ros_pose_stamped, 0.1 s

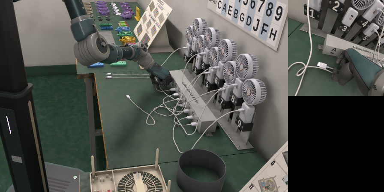R 299 -531 805, 18 -5 -98, 7 -100 6, 6, tips 17 32 107, 18 62 108, 6 43 74, -10 40 66, -21 39 60. Base. Camera -937 -695 1470, 85 17 -51, 22 -97 4
pose: {position: {x: 0.2986, y: -0.5314, z: 0.8050}, orientation: {x: 0.995, y: 0.037, z: 0.089, w: 0.026}}
gripper: {position: 0.0060}
thumb: {thumb_x: 0.0173, thumb_y: 0.0316, thumb_z: 0.1069}
index: {index_x: 0.0179, index_y: 0.0617, index_z: 0.1079}
middle: {middle_x: 0.0061, middle_y: 0.0434, middle_z: 0.0741}
ring: {ring_x: -0.0096, ring_y: 0.0405, ring_z: 0.0657}
little: {little_x: -0.0213, little_y: 0.0390, little_z: 0.0596}
base: {forward: 0.0000, left: 0.0000, turn_left: 0.000}

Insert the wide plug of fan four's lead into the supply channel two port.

pose: {position: {x: 0.2995, y: -0.5310, z: 0.8004}, orientation: {x: 0.995, y: 0.037, z: 0.088, w: 0.026}}
gripper: {position: 0.0064}
thumb: {thumb_x: 0.0174, thumb_y: 0.0318, thumb_z: 0.1068}
index: {index_x: 0.0176, index_y: 0.0617, index_z: 0.1076}
middle: {middle_x: 0.0062, middle_y: 0.0434, middle_z: 0.0739}
ring: {ring_x: -0.0097, ring_y: 0.0405, ring_z: 0.0658}
little: {little_x: -0.0214, little_y: 0.0392, little_z: 0.0595}
